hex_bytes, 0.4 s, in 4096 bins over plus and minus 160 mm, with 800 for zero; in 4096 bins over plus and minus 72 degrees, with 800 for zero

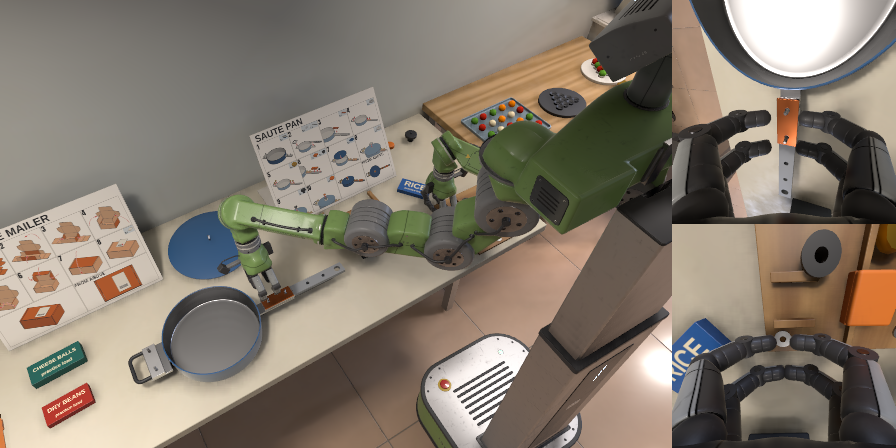R 272 1212 1059, 0 100 0, 49 0 -87, 12, tips 18 -14 130, 18 14 130, -18 6 129, -18 -6 129. L -220 1125 720, 14 97 -21, -48 26 84, 26, tips 19 21 130, 18 -21 130, -18 -21 131, -18 21 131. Base. Camera 2041, -3 77 64, 100 3 0

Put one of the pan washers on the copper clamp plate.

8068046AF800800800FFF800800800800800800800800800800800800800800800800800800CA8800800800800800800800800800800800800800800800
